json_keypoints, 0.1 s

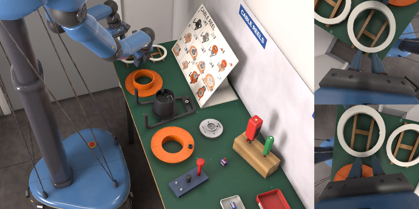R 398 165 37, -11 26 -96, 92 39 0, 30. L 340 300 37, 12 -26 -96, -92 -39 -1, 30. Base. Camera 19 -1293 1496, 20 61 -77, 95 -31 0
{"right": {"points": [411.9, 133.4, 151.6, 375.4, 155.0, 36.7, 421.3, 174.5, 36.6]}, "left": {"points": [326.1, 330.9, 151.5, 317.0, 289.9, 36.4, 363.1, 309.4, 36.7]}, "base": [0.0, 0.0, 0.000]}

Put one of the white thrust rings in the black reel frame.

{"right": {"points": [411.1, 99.9, 178.9, 375.1, 124.5, 64.3, 421.9, 141.6, 64.2]}, "left": {"points": [335.8, 298.2, 178.0, 325.2, 256.5, 63.2, 371.9, 274.0, 63.4]}, "base": [-0.1, -0.1, 0.000]}
